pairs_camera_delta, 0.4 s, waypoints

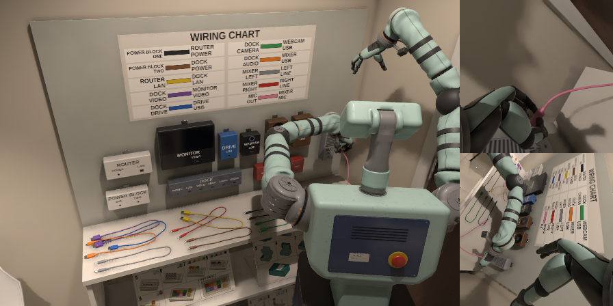R 499 -299 1209, 32 54 78, -92 -1 39, 81, tips 13 -10 103, 18 89 104, 3 90 105. L 490 -1 1491, -9 70 71, -96 13 -25, 2, tips 14 -28 90, 15 -48 92, 6 -38 53. Base. Camera 921, 1 -88 -48

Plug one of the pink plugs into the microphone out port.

R: position x=+0 y=+0 z=-1 rotation rx=-0.2 ry=+0.1 rz=+0.7 thumb thumb_x=+0 thumb_y=+0 thumb_z=+0 index index_x=+0 index_y=+0 index_z=+0 | L: position x=+5 y=+25 z=+32 rotation rx=-6.2 ry=-0.6 rz=-2.2 grip=-2 thumb thumb_x=+4 thumb_y=-18 thumb_z=-10 index index_x=+4 index_y=+17 index_z=-11 middle middle_x=+0 middle_y=+0 middle_z=+0 | base forward=+0 left=-1 turn_left=+0.0
